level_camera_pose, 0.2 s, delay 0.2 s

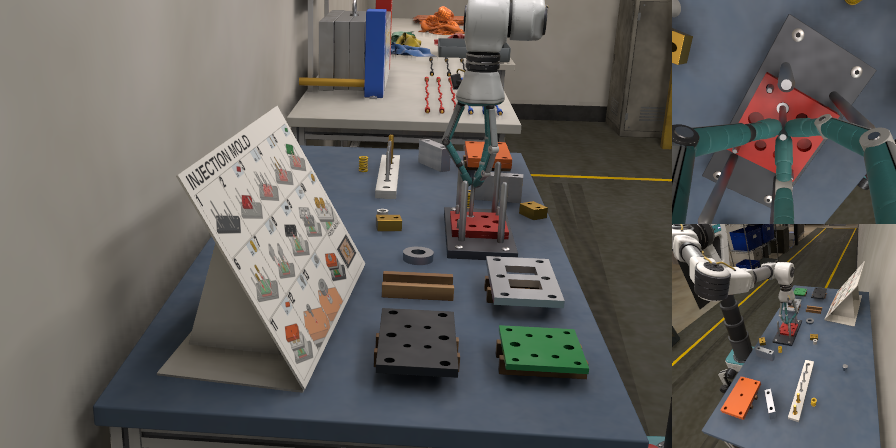R 260 432 1491, 0 100 0, 100 0 -9, 3, tips 0 -9 199, 6 4 199, -6 4 199. Base. Camera 532, 0 33 94, 100 -1 0
R565608623500600500600500491003t500500500i500500500m500500500 B500500500

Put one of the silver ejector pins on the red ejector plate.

R565608623500600500600500491007t500497501i501501500m499501500
